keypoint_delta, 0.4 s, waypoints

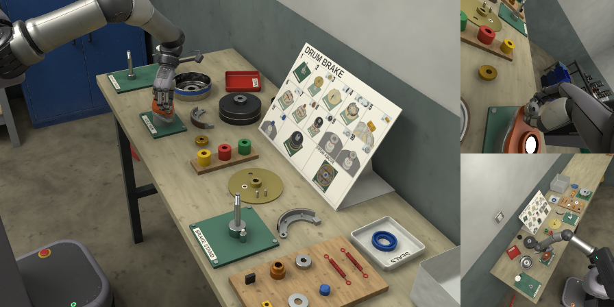R -187 805 1354, 0 100 0, -30 0 -95, 20, tips 13 23 104, 21 57 105, 5 56 105, -8 34 52. Base. Camera 898, 0 59 81, 100 0 0

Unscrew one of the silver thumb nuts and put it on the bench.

R500499499469500480530500521t501516495i498489497m500492498r500500497 B500500500
